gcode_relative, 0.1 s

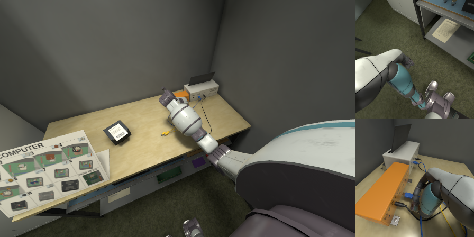R 738 -400 839, 40 -5 -92, -20 -98 -3, 0, tips 24 46 134, 28 65 136, 8 55 81. L 138 238 651, -18 -44 -88, -40 -79 47, 119, tips 21 14 152, 30 -130 154, 6 -130 154. Base. Head -31 49. Camera 149 -40 1496, 56 -33 -76, -51 -86 0

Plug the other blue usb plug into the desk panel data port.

T1 G91 G1 X1.7 Y-1.1 Z0.1
